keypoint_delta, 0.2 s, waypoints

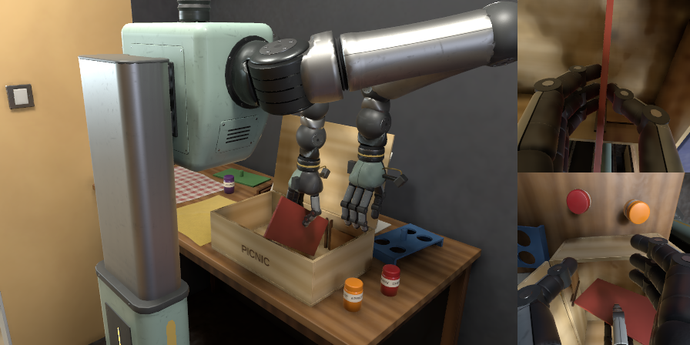R 259 434 943, 0 100 -2, -72 -1 -69, 61, tips 0 -40 145, 23 38 147, 0 38 147, -23 38 147. L 121 495 1061, -5 100 1, 67 4 -74, 1, tips 0 9 145, 23 -10 147, 0 -10 146, -23 -9 146. Base. Camera 1437, 0 32 95, 100 0 0

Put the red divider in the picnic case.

R500500500503501503497500497t500500500i500500500m500500500r500500500 L499523500498500505504501498t500490495i500506497m500506497r500506498 B500500500
